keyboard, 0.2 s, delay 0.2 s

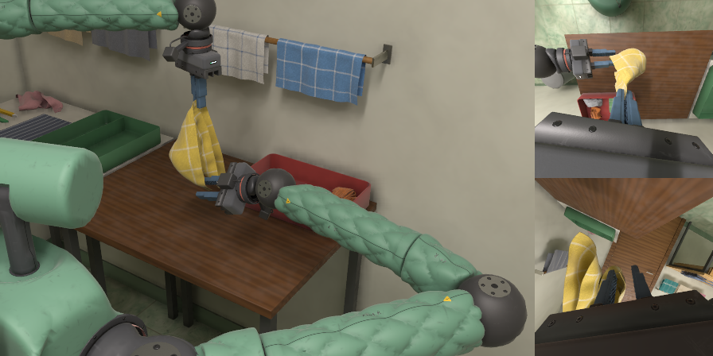R -135 718 1250, -79 31 53, -28 58 -76, 27. L -146 522 1303, 0 100 0, -67 0 74, 2. Camera 903, 1 48 88, 100 -2 0

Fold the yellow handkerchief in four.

R> x7
